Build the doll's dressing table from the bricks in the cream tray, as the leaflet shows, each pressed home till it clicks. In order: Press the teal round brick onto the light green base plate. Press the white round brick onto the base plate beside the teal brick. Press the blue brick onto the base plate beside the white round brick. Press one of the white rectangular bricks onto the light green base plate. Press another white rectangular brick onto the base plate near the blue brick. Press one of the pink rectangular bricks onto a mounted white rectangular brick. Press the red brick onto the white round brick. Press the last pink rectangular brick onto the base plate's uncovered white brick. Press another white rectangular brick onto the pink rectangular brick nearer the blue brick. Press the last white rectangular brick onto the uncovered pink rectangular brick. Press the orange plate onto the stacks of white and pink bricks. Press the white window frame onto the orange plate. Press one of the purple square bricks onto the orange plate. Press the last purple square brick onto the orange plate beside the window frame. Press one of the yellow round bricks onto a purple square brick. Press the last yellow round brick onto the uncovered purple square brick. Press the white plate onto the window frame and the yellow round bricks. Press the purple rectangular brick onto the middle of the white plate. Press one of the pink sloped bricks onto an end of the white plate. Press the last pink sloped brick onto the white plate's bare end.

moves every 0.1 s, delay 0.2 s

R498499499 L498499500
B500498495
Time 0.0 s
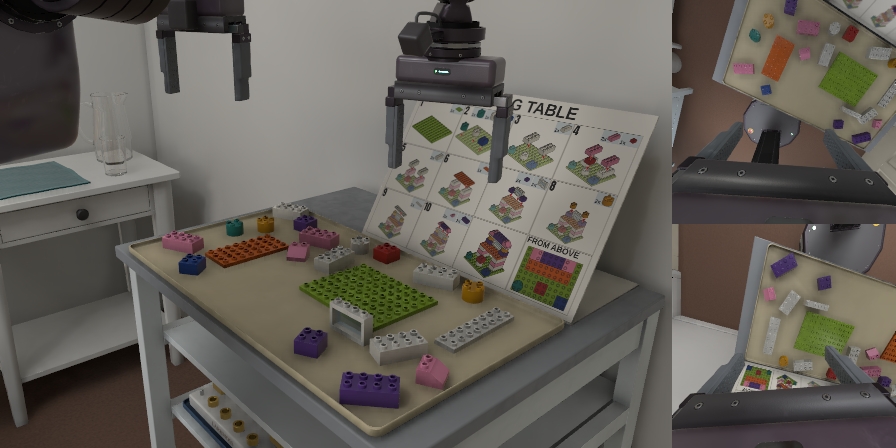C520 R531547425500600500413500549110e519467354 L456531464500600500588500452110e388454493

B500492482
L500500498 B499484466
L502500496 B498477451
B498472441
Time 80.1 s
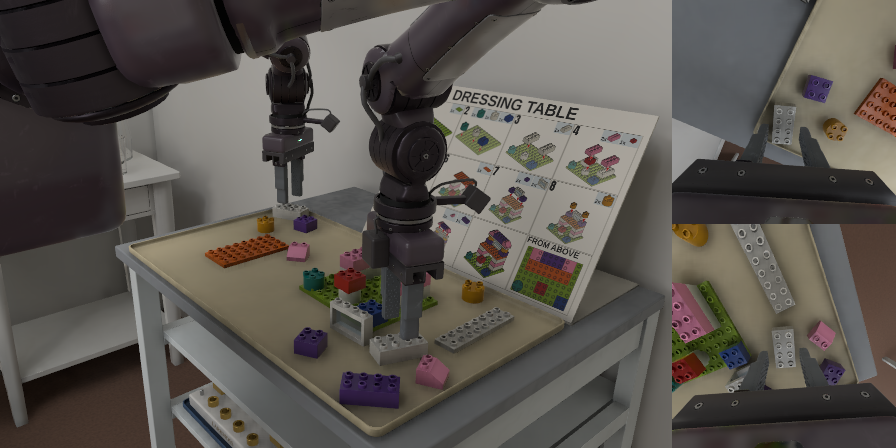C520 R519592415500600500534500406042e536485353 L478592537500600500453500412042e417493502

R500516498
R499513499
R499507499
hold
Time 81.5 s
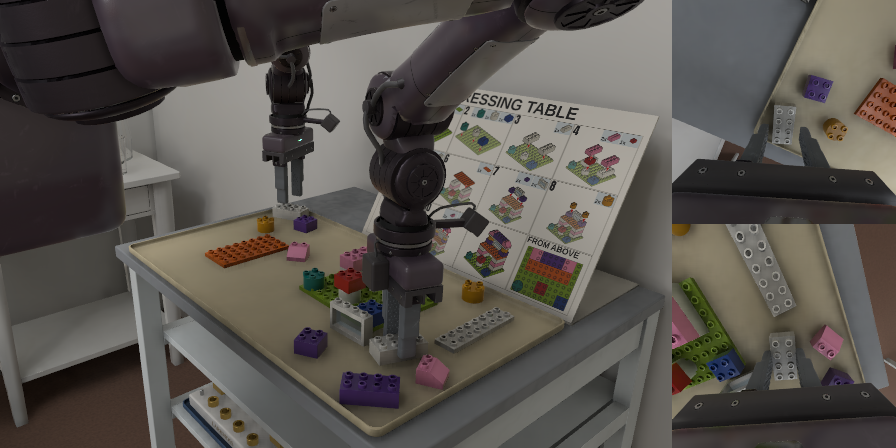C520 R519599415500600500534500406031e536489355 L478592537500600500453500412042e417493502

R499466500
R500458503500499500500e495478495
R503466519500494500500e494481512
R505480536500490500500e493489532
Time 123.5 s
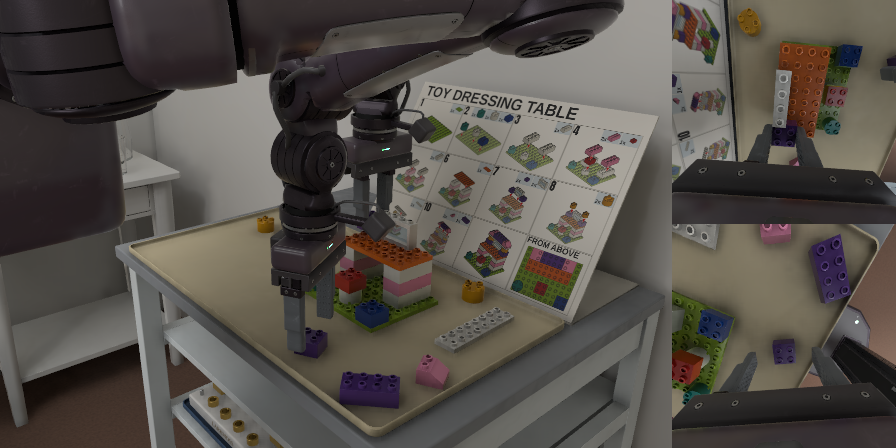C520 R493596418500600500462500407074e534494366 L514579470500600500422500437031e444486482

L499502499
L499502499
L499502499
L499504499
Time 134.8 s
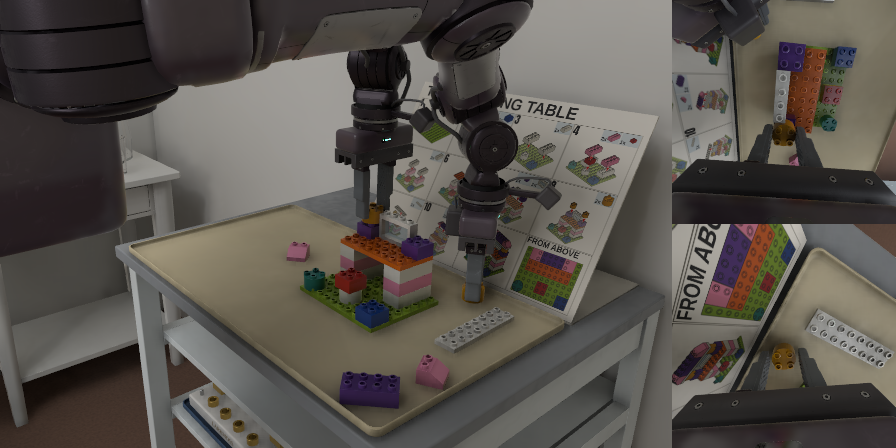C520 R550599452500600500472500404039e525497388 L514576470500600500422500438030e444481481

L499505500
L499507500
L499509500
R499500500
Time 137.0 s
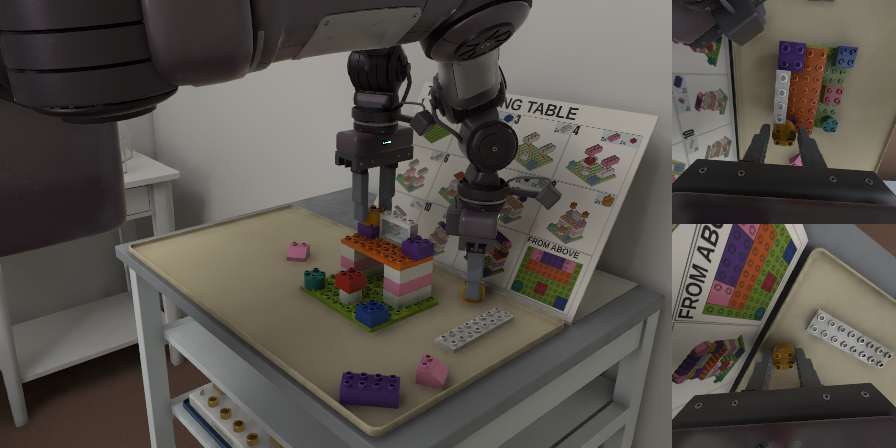C520 R550598452500600500473500404031e524497388 L514576470500600500422500438037e444482481

R498490498 L497490500
R498478498 L494480502500503499500
R498463499500501500500 L480488511500516499500
R496451499500503500500 L462505523500532500500
R486449499500512500500 L452516530500540500500
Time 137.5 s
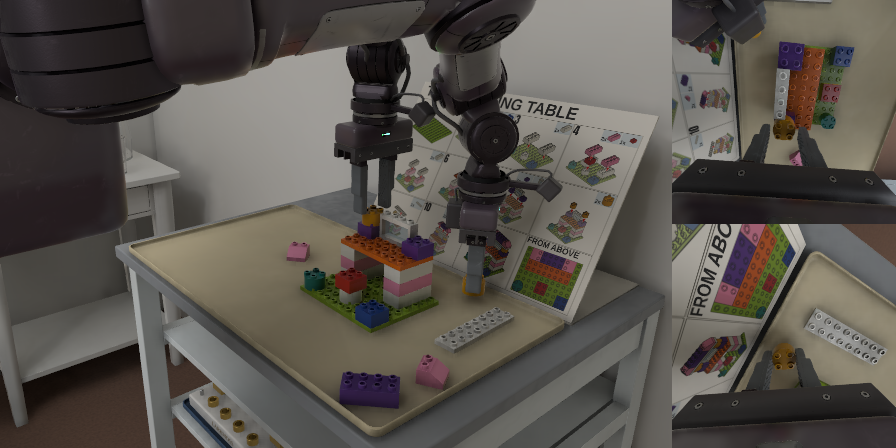C520 R550594452500600500473500404030e525494387 L513572470500600500421500439037e442480482

R473455498500522500500 L451520531500542500500e465494522
R464470496500530500500e499481492 L456526527500538500500e471502519
R460487495500535501500e498487496 L464530521500531500500e476518520
R467500496500529501500e498495501 L478530513500519500500e487526515
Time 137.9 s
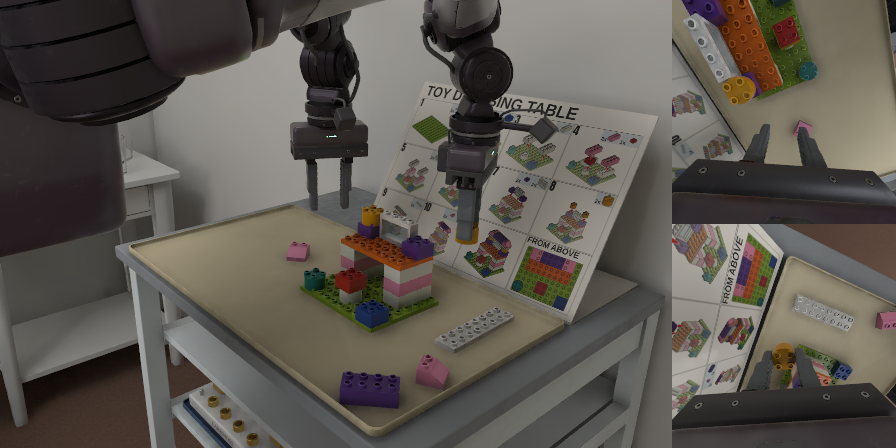C520 R544574452500600500456501410030e527483381 L495578482500600500400500490037e427476493

R478507498500520501500e499502503 L492526505e500523507
R489507498500511500500 L499515500
R496505497 L500505498501500500500
R498502498
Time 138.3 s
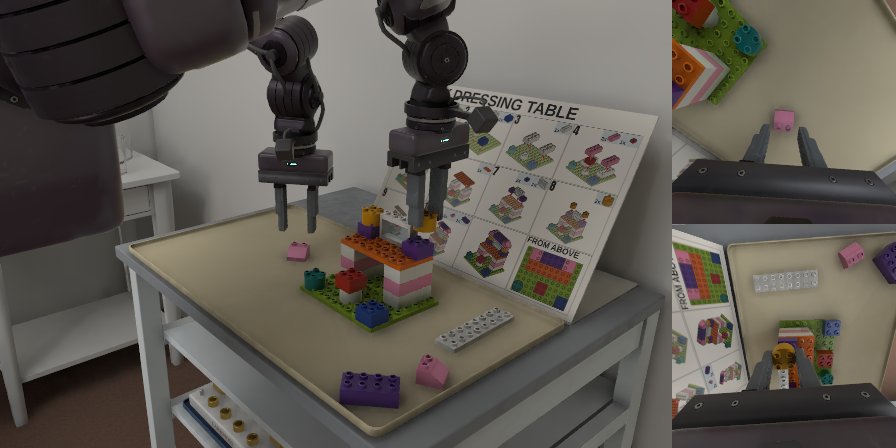C520 R530572451500600500423500436030e526479379 L484590488500600500402500521037e420484499

hold
L499498500500500500500
R500500499 L500499500
hold
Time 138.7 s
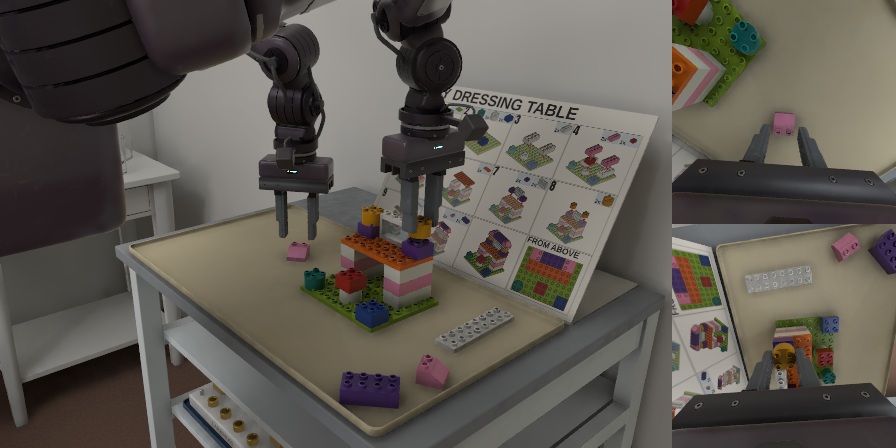C520 R529573450500600500421500439030e527480379 L484592488500600500402500521037e420485499

hold
hold
R500499498 L500499498
hold
hold
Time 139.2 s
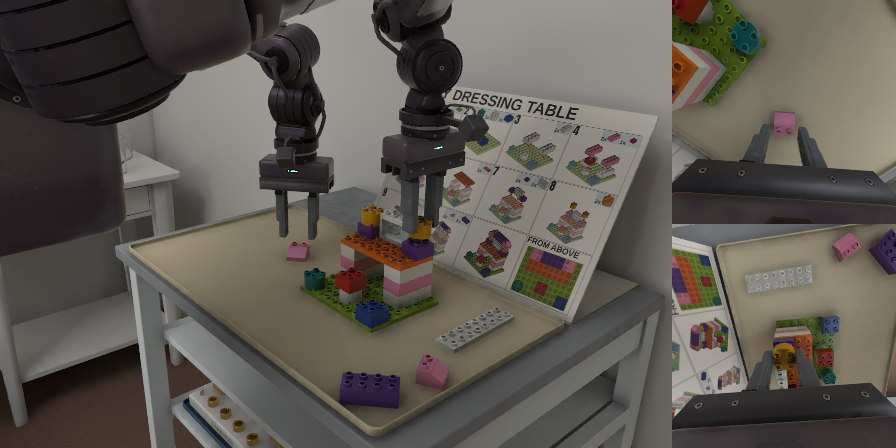C520 R529573450500600500421500439030e527480379 L485592488500600500402500521037e420485499

hold
R499501500
R498502501
R498502501
R498502500
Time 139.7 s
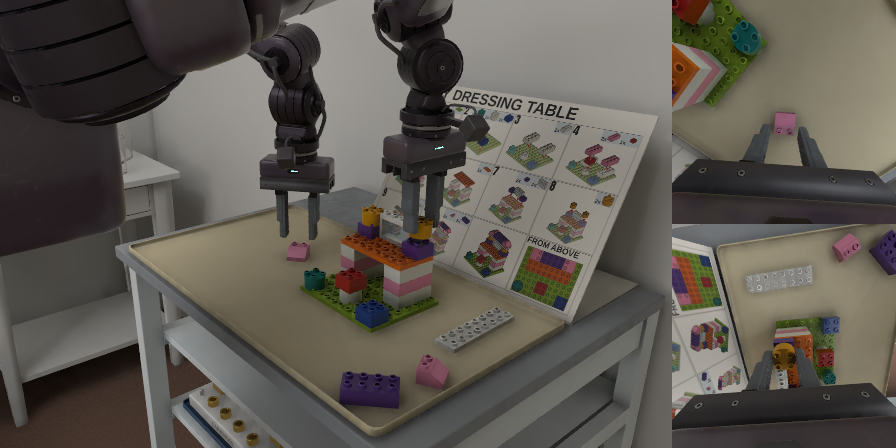C520 R529574450500600500421500439030e527480379 L485592488500600500402500521037e420485499

R499502499
R499502499
R500502499
R500502499
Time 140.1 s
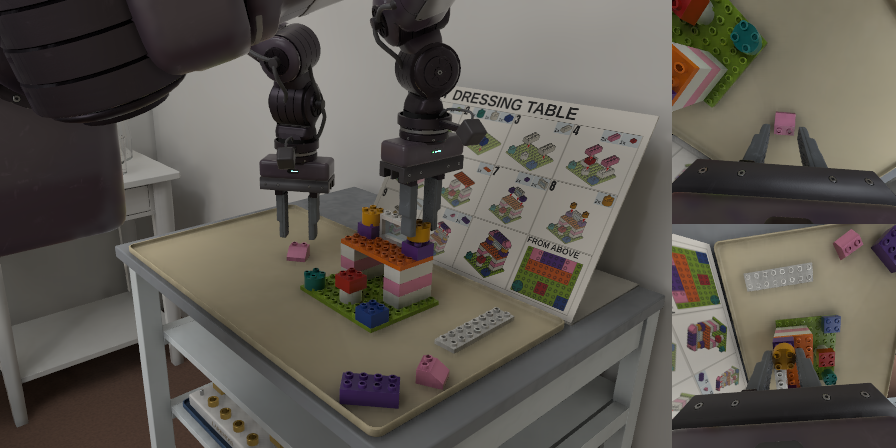C520 R529575451500600500421500439030e527481380 L485592488500600500402500521037e420485499

R500503499
R500505499
R500507499
R500508499
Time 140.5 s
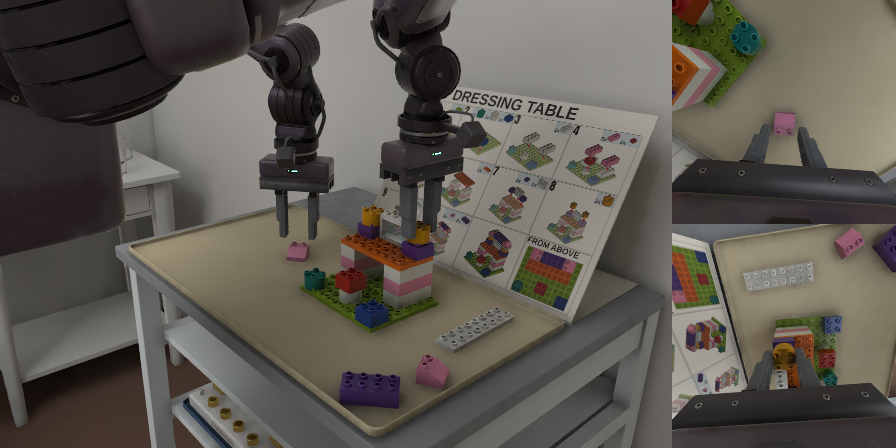C520 R529576451500600500421500439030e527482380 L485592488500600500402500521037e420485499

R500507499
hold
R500503499
R500501499
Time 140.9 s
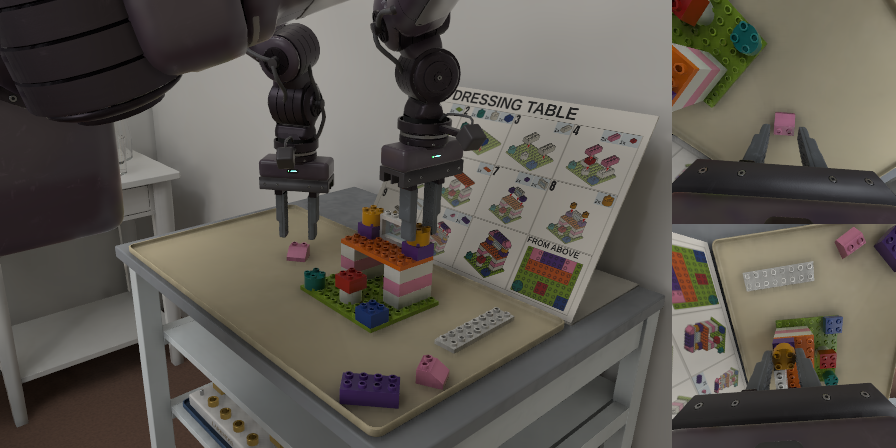C520 R529576451500600500421500439030e527482380 L485592488500600500402500521037e421485499

R500500498
R499500498500500500500
hold
hold
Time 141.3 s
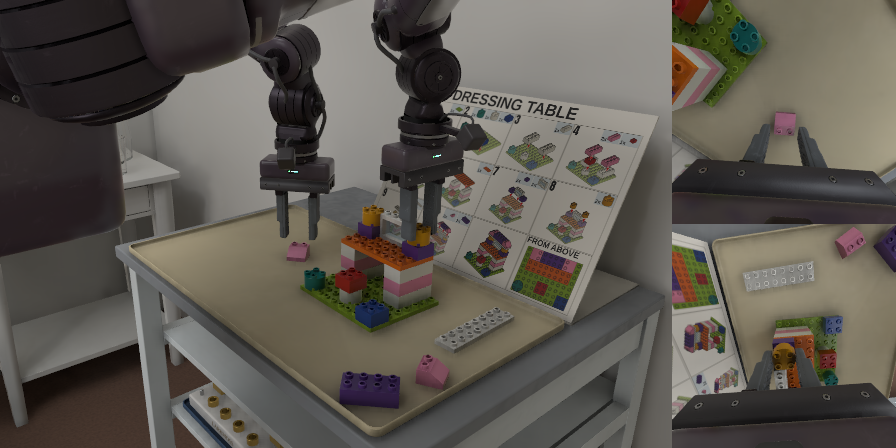C520 R529576451500600500421500439030e527482380 L485592488500600500402500521037e421485499

R500500499500500500514
R500500499500500500508
hold
hold
R499498499
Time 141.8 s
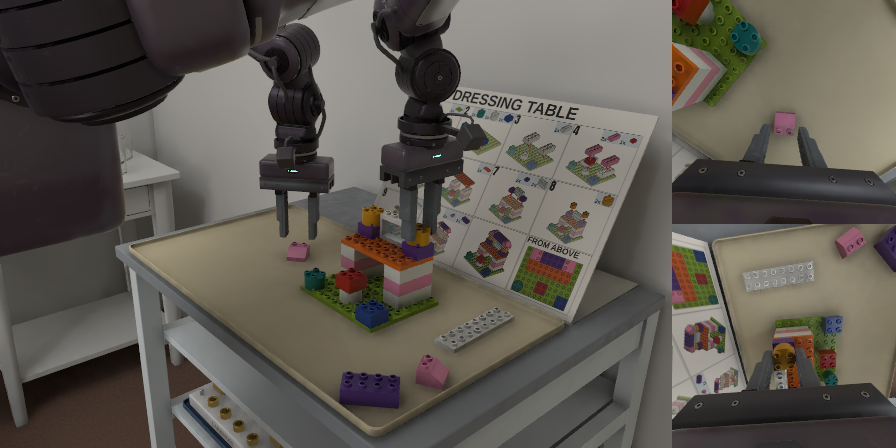C520 R529576451500600500421500439034e527482380 L485592488500600500402500521037e420485499

R500490497500503500500
R503483494500509500500
R508487488500521500500
R512496482500532500500e505497488
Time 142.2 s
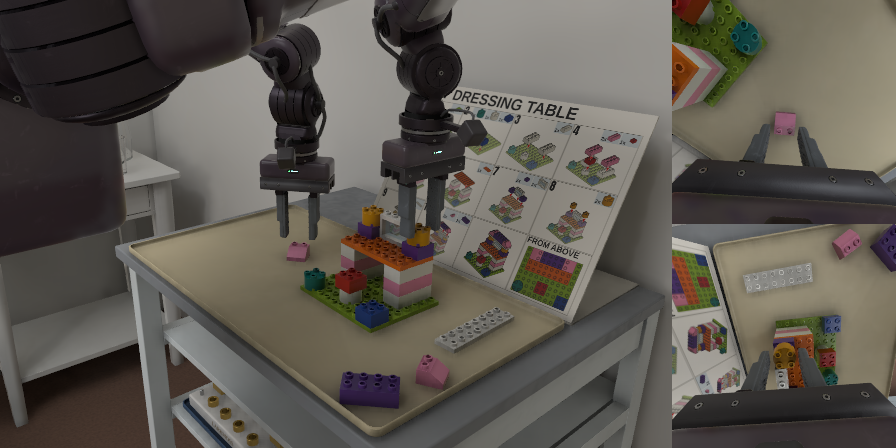C520 R529574450500600500419500442038e527481379 L485592488500600500402500521037e420485499

R514506479500538500500e506500486
R515510479500540500500e508508485
R515513479500540501500e510515484
R515512479500540500500e509515485
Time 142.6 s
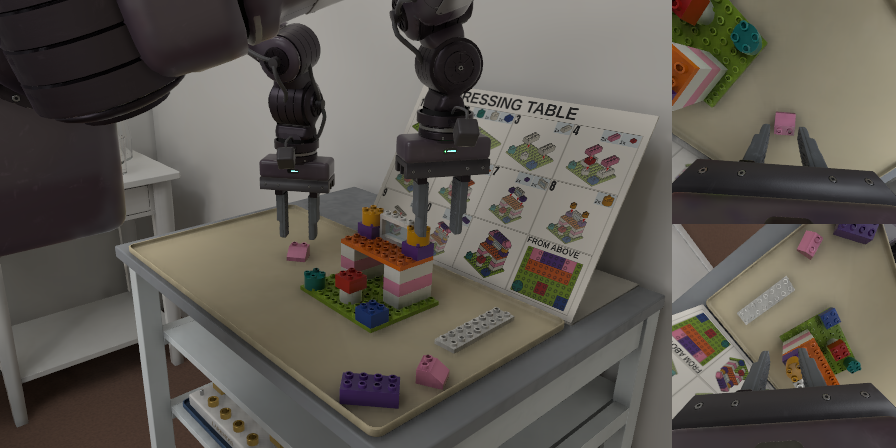C520 R535574443500600500401500487038e529480373 L485592488500600500402500521037e420485499

R515513479500540500500e508515485
R514515479500539500500e507515485
R512522481500535500500
R510528484500529500500
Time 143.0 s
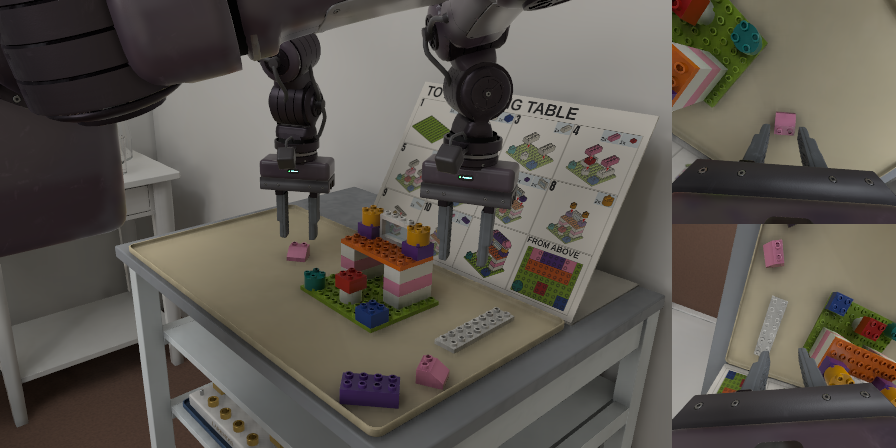C520 R542580434500600500412500547038e534486365 L485592488500600500402500521037e420485499

R507526490500518500500
R503519496500507500500
R499510499500502499500
hold
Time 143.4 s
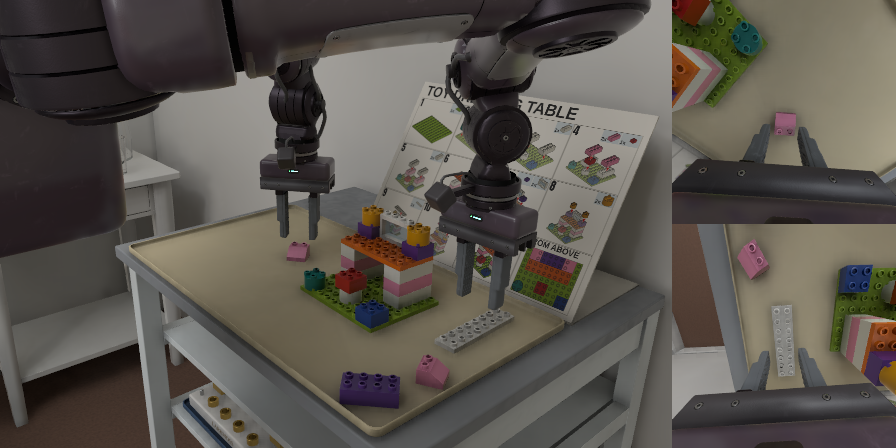C520 R546591429499600500434500575038e536494360 L485592488500600500402500521037e420485499

L499499499
hold
hold
hold
hold
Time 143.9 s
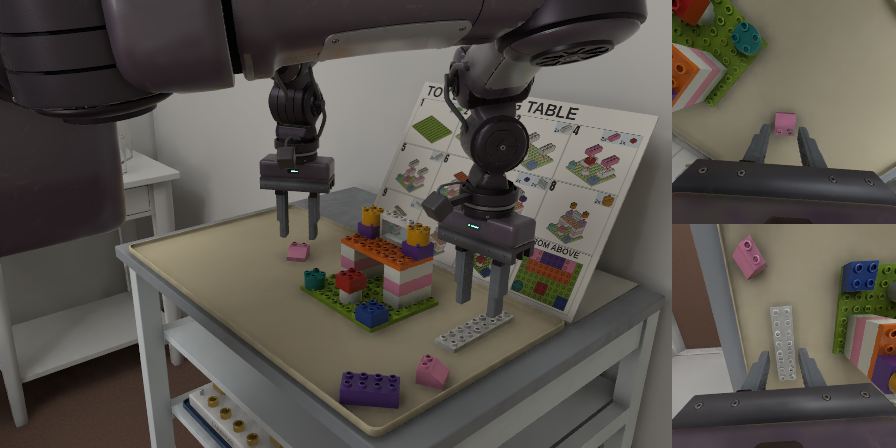C520 R546592429500600500435500576038e536495360 L485592488500600500402500521037e420485499

R499499500
hold
R499499500
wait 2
R499509499
R499518499
R499519499
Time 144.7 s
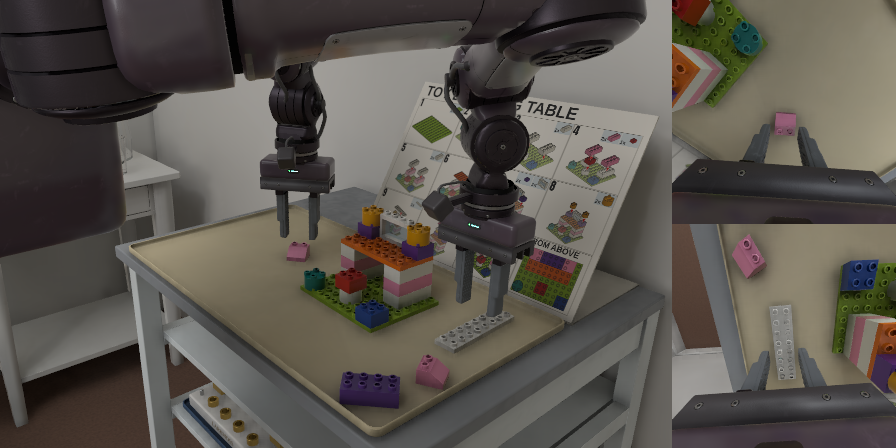C520 R546593429500600500435500576038e536495361 L485592488500600500402500521037e421485499

R500515499
R499509500
hold
hold
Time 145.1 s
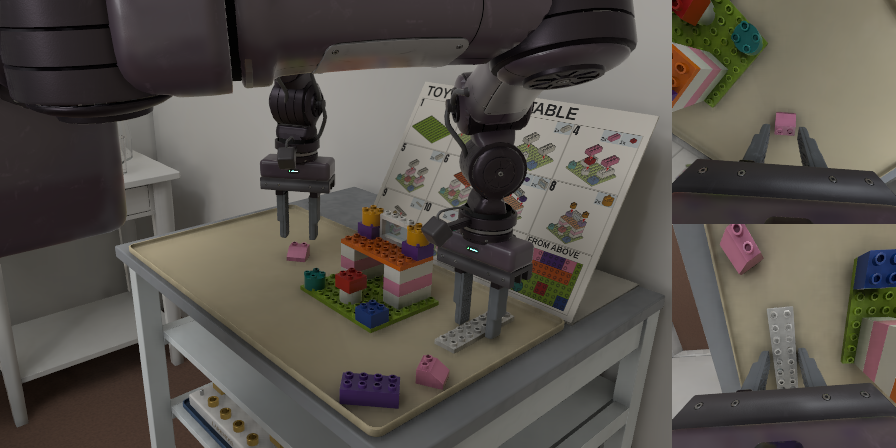C520 R546601429500600500435500576038e536499362 L485592488500600500402500521037e421485499

hold
R499499499500500500462
hold
hold
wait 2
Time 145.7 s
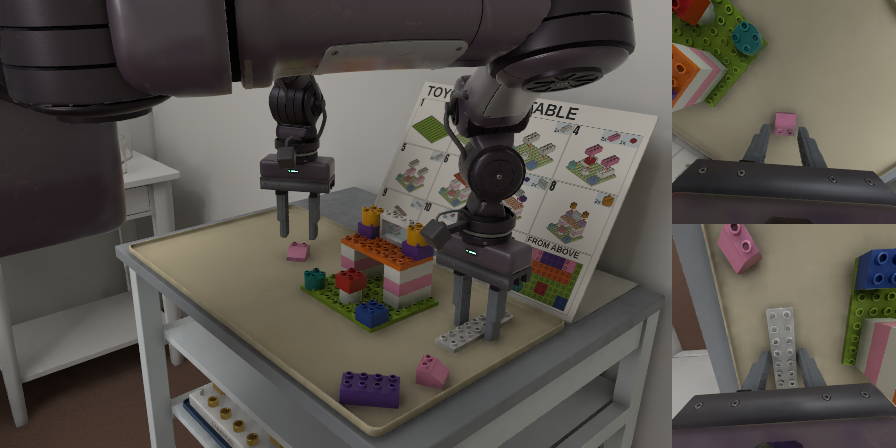C520 R546601429500600500435500576038e536500362 L485592488500600500402500521037e420485499

hold
R500493499
R499482499e500490499
R499468500e500483497
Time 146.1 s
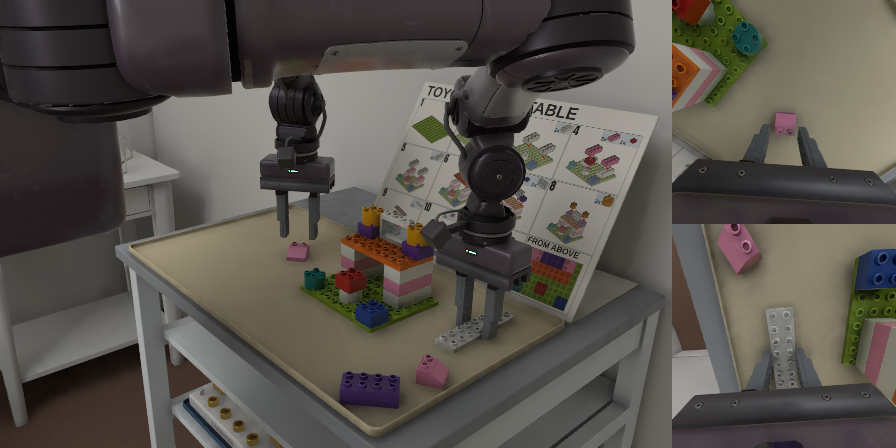C520 R546601429500600500435500576031e536500362 L485592488500600500402500521037e421485499

R499454500e499477496
R496447503500495501500e495465502
R491447508500487501500e492463508
R486457517499477500500e488466518
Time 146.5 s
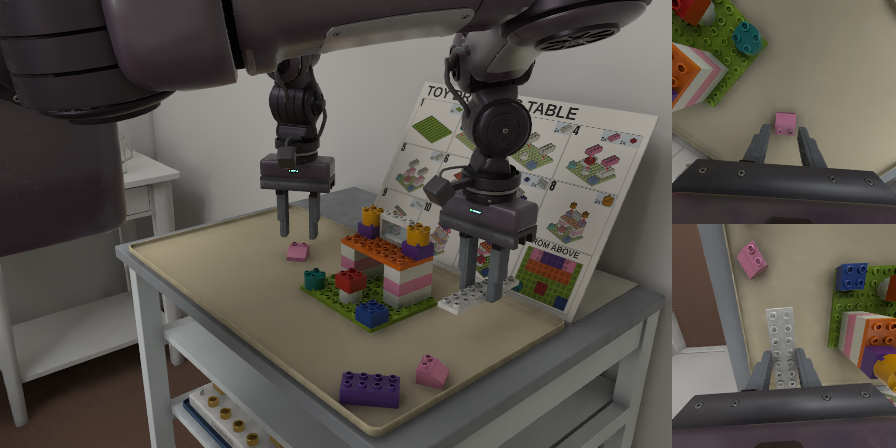C520 R546585429500600500434500575031e536493360 L485592488500600500402500521037e420485499

R480475524499466500500e486476528
R476488529500460500500e486486531
R475494531500458500500e485490532
R476496530500458499500e484492532
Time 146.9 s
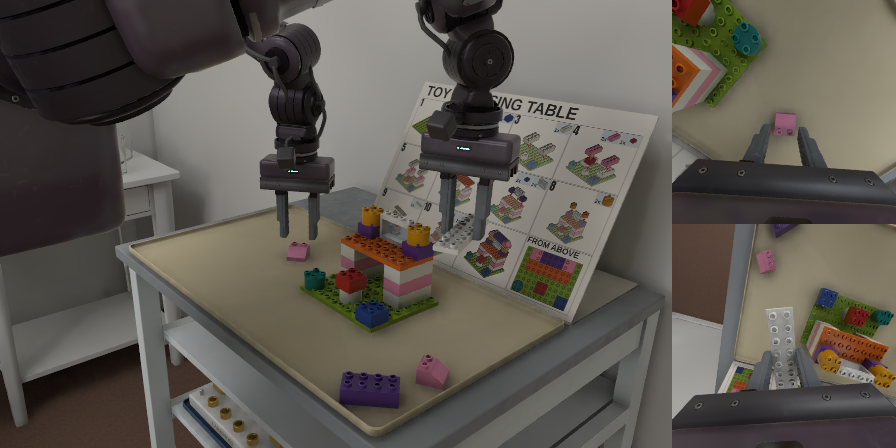C520 R539570438500600500409500542031e531478366 L485592488500600500402500521037e421485499

R475496530501458500500e484497531
R476497528501459500500
R477498527501461500500
R481501522500468500500
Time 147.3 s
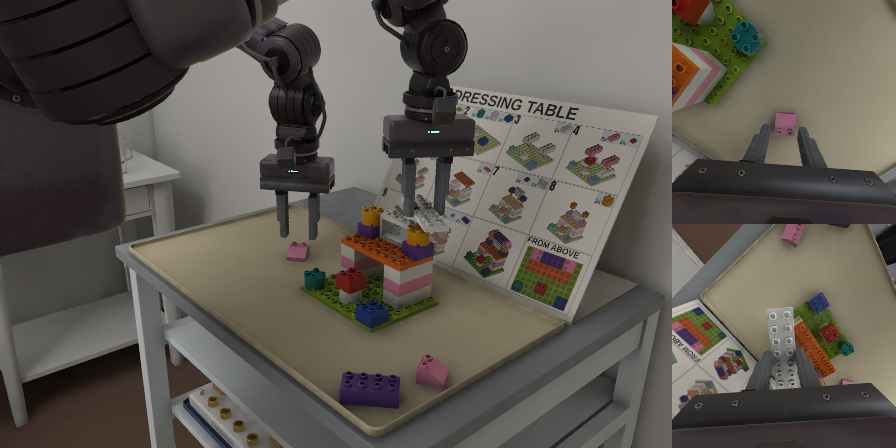C520 R528568451500600500402500479031e525474379 L485592488500600500402500521037e421485499

R487506515500478500500
R493507507501488500500
R498505501501495500500
R500502499
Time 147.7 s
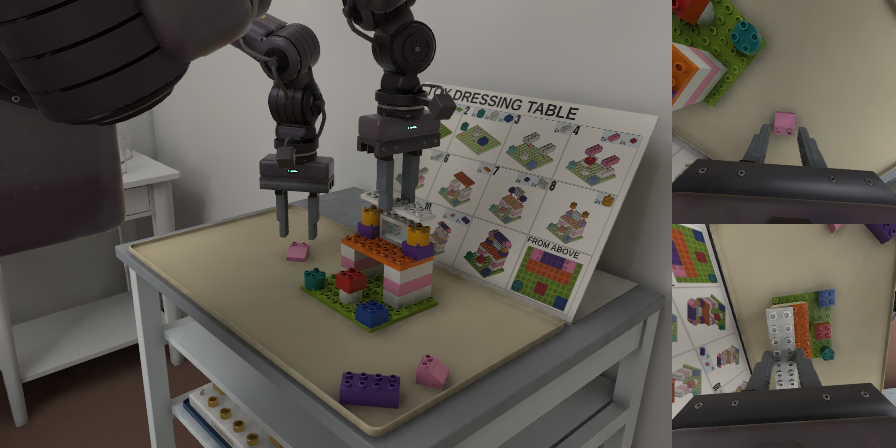C520 R521569460500600500420500441031e518474388 L485592488500600500402500521037e421485499

hold
hold
R499502498
R500504498
R500504498
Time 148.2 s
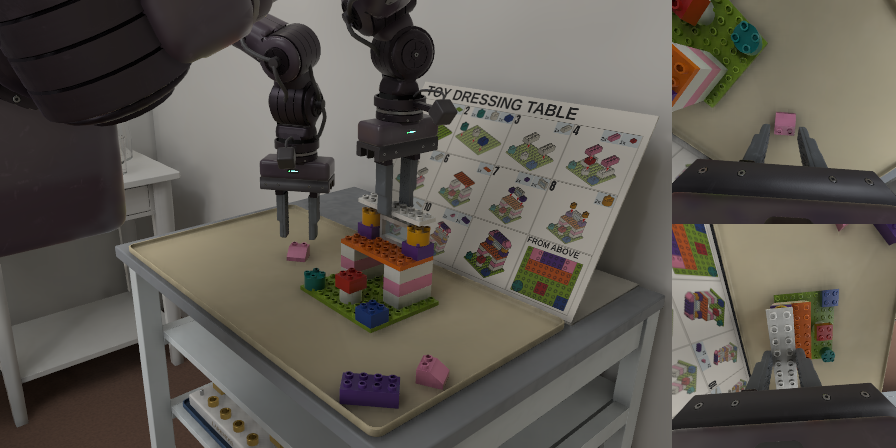C520 R521571461500600500421500439031e518474389 L485592488500600500402500521037e421485499

R500503499
R499503499
R499502498
R499503498500500500500
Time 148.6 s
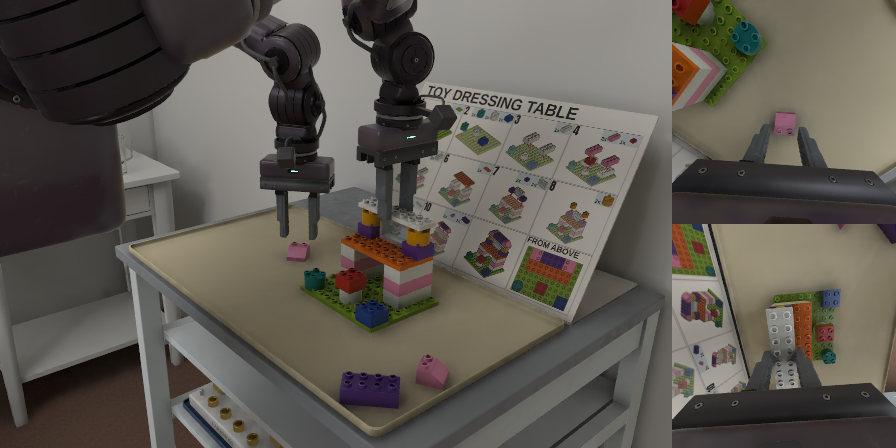C520 R521572461500600500421500439031e518475389 L485592488500600500402500521037e420485499

R499505498
R499507498
R499508498
hold
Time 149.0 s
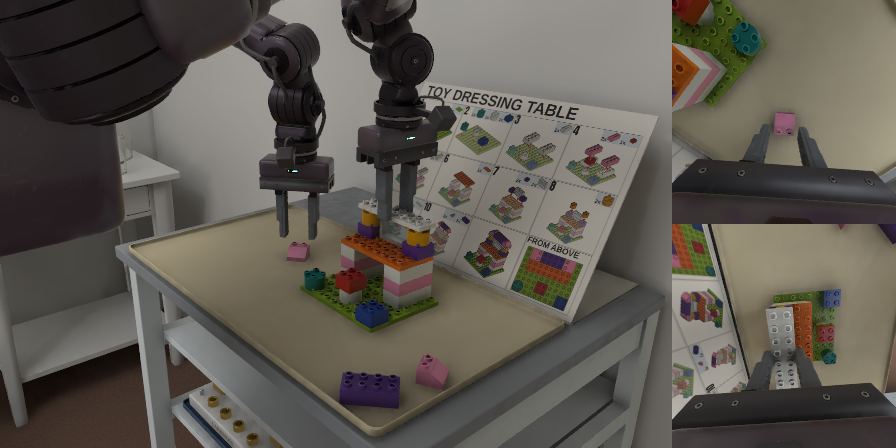C520 R521573461500600500421500439031e518476390 L485592488500600500402500521037e421485499

hold
R499506498
R499505498
R499504498
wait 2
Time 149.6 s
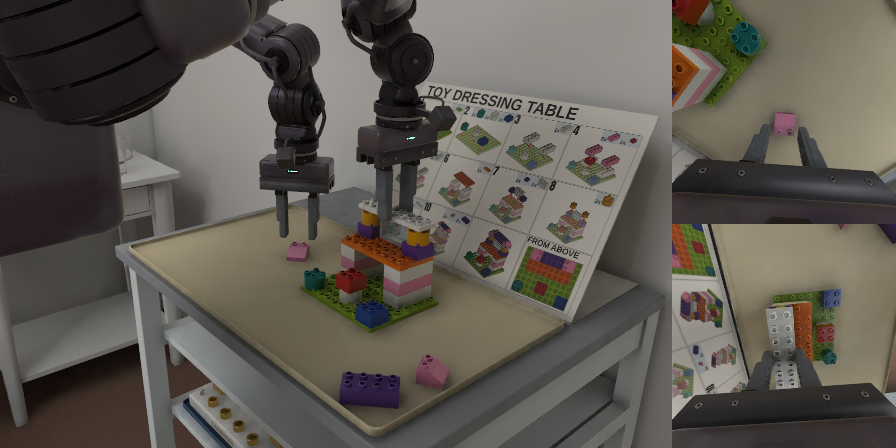C520 R521573461500600500421500439031e518476390 L485592488500600500402500521037e421485499

R499502498
R499500498
hold
hold
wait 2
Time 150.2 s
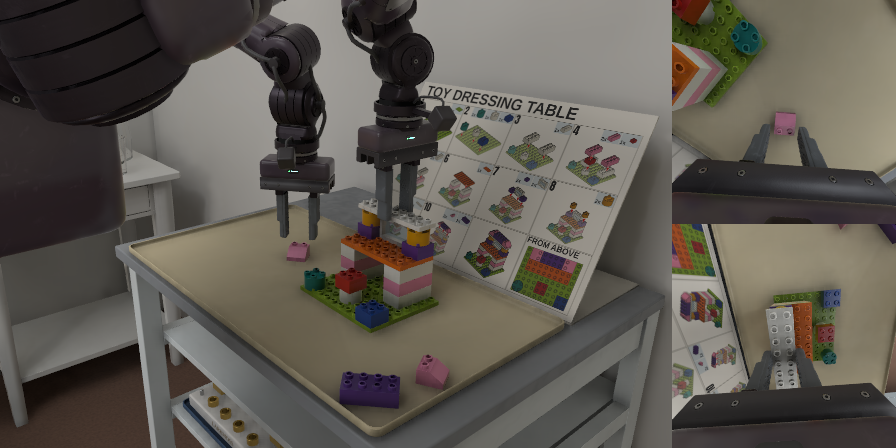C520 R521573461500600500421500439031e518476390 L485592488500600500402500521037e421485499

R499501498
hold
R499503499
R499505499
R499507499
R500508499
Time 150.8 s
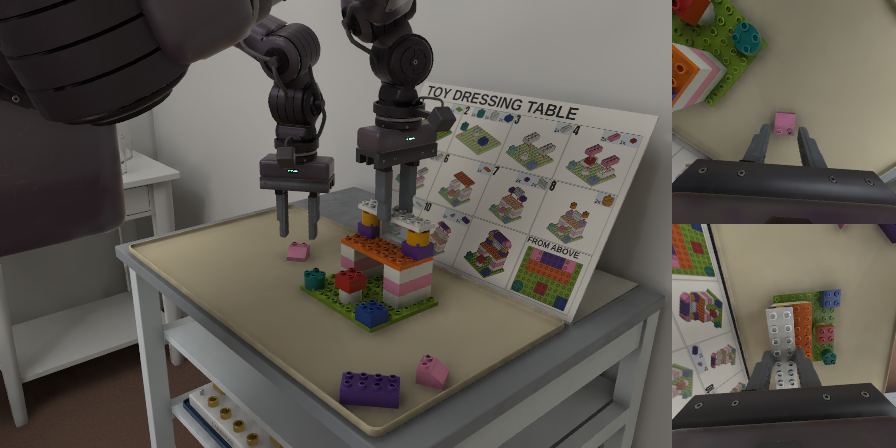C520 R521573460500600500421500439031e518476390 L485592488500600500402500521037e421485499

R500509498
R500508498
R499506498
R499504498
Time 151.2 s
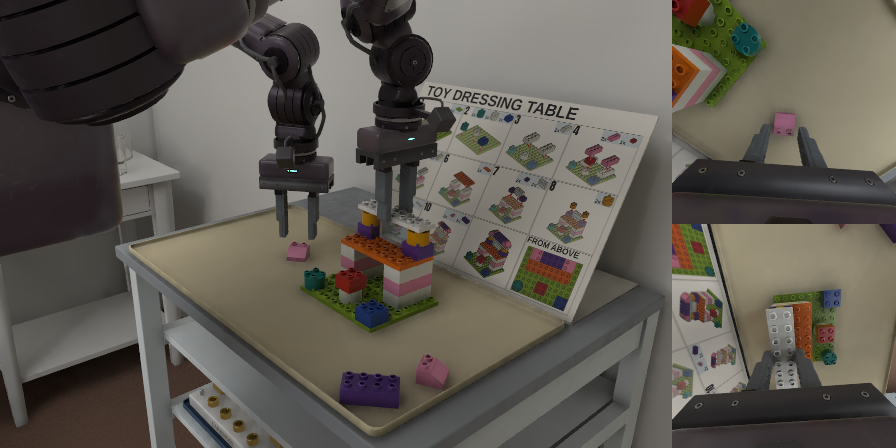C520 R521573460500600500421500439031e518476390 L485592488500600500402500521037e421485499

R499503498
hold
hold
R499499499500500500500
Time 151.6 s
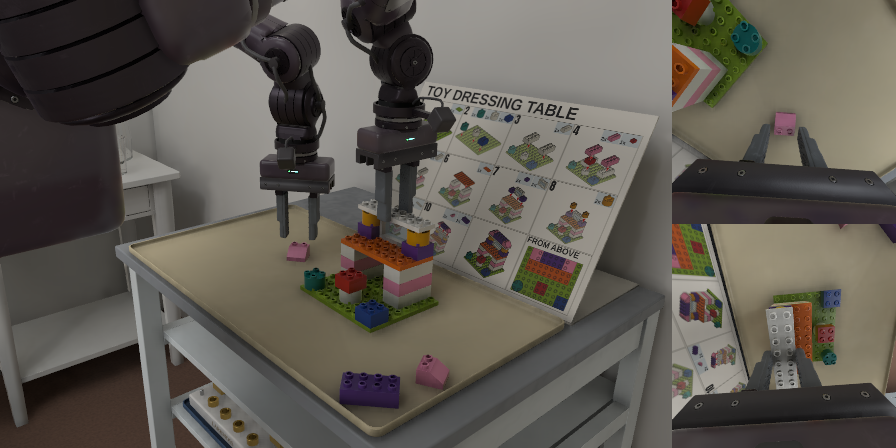C520 R521573460500600500421500439031e518476389 L485592488500600500402500521037e421485499

hold
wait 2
R500499499500500500540
R500499499500500500540
R500499499500500500540
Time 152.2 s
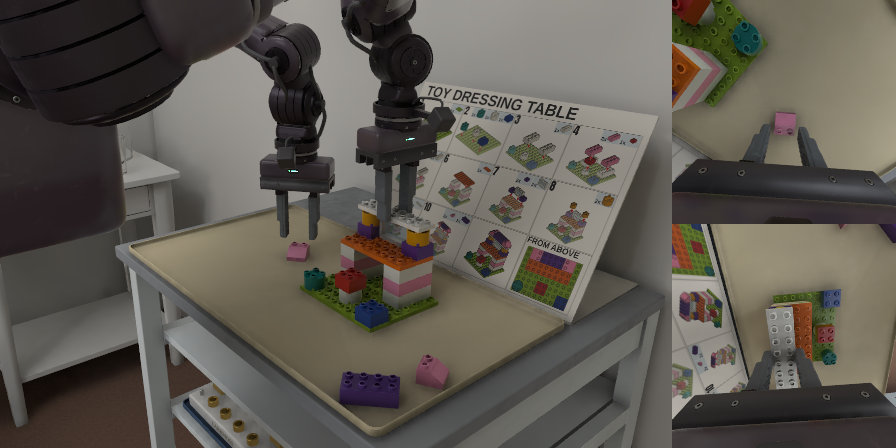C520 R521573460500600500421500439031e518476389 L485592488500600500402500521037e420485499

R499499498500500500540
R499499498500500500539
hold
R500500499
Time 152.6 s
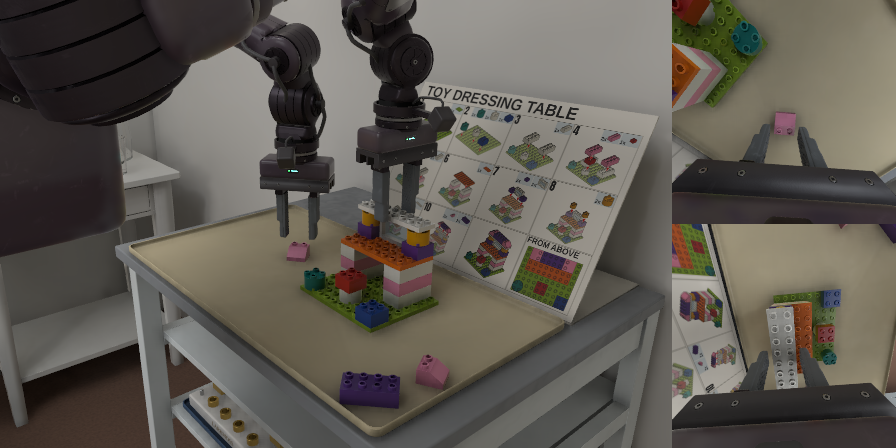C520 R521573461500600500421500439049e518476389 L485592488500600500402500521037e420485499

hold
R499497498
R499489498500498500500
R500485499500489500500
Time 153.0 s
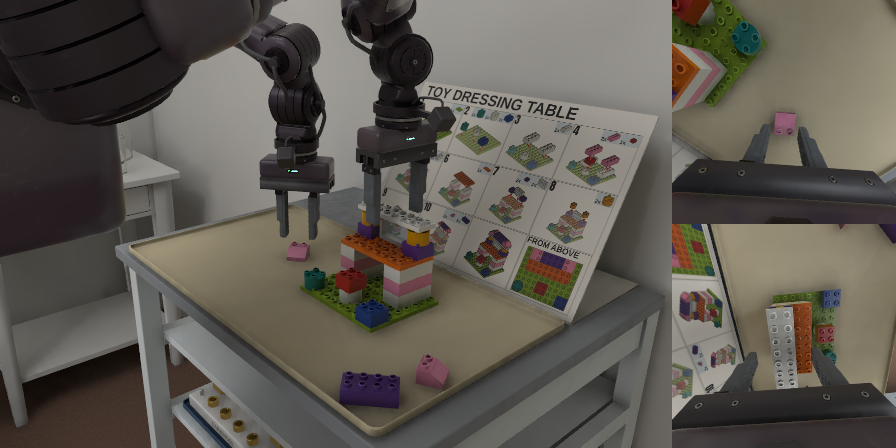C520 R521573461500600500421500439073e518476389 L485592488500600500402500521037e420485499

R500490499500472500500
R499497499500458500500
R499500499500453500500e490489505
R500499499500452500500e493493503
